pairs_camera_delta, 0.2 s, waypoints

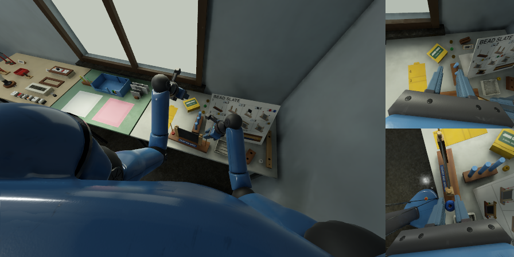R 83 36 755, -43 29 86, 39 -80 46, 25. L -50 -191 734, 36 -4 93, 81 51 -29, 33. Base. Camera 868, 0 -50 -87

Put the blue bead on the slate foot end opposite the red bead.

R: position x=+0 y=+12 z=+21 rotation rx=+0.1 ry=+0.0 rz=+0.0 grip=-5 | L: position x=+0 y=+0 z=+0 | base forward=+0 left=+0 turn_left=+0.0
